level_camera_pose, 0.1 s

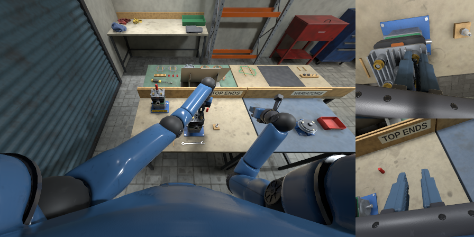R 436 529 419, 12 62 77, 99 0 -16, 24. L 159 642 500, 0 100 0, 95 0 -32, 12. Base. Head 0 56. Camera 851, 0 83 56, 100 0 0
R609632355512562577599500484024 L540660375500600500595500468012 B500500500 E500500

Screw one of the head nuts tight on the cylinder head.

L540660375500600500593500464027
